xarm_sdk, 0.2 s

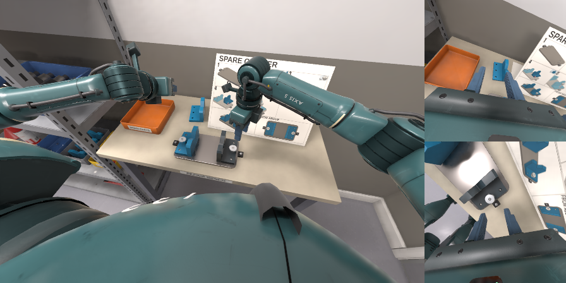R 470 35 124, -1 -1 -100, 95 -31 0, 39. L 493 307 227, 82 12 -56, 20 -98 7, 43. Base. Head 18 51. Camera 102 23 516, 60 19 -78, 30 -95 0
right.set_servo_cartesian([469.7, 34.7, 123.7, -179.8, 0.6, 71.7])
right.set_gripper_position(299)
left.set_servo_cartesian([493.2, 306.9, 226.7, 172.7, -55.4, 17.4])
left.set_gripper_position(335)
base.move(0.0, 0.0, 0.0)
head.move(17.6, 51.2)

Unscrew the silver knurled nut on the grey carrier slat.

right.set_servo_cartesian([469.6, 35.1, 124.5, -179.9, 0.4, 71.8])
left.set_servo_cartesian([499.3, 288.5, 177.6, 176.6, -55.8, 11.6])
base.move(-0.2, -0.1, 0.0)
